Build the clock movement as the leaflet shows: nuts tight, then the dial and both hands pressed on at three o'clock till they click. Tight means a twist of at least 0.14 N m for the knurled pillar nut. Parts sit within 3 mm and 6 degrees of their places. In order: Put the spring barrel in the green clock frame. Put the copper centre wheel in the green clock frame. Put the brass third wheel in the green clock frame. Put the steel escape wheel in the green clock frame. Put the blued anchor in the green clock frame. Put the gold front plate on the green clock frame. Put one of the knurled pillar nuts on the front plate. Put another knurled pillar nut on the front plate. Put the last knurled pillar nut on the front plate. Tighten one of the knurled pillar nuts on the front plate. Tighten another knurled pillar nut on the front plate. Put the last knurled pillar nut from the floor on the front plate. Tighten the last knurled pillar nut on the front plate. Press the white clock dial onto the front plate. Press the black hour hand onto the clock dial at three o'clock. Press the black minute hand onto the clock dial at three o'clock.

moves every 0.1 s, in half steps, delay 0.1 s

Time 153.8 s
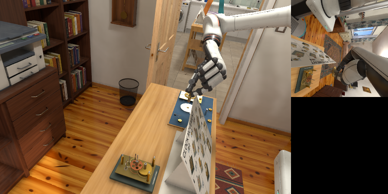C532 R553587408438570464550500413000t522552676i523579678m509564589r486561579l469559572e639512386

R403540468500484503500
R405550471500484503500
R406560472498484504500
R413568477498486504500
R419576482501488504500
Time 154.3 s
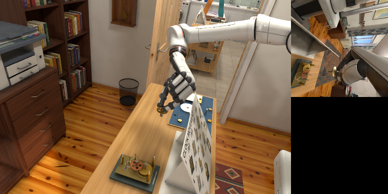C532 R527600398446570453564499423000t522552677i523579678m509564589r486561579l469559572e618527392

R429586485501490504500
R439592487501492504500
R450600492501494504500
R461604496500496503500
R472606500
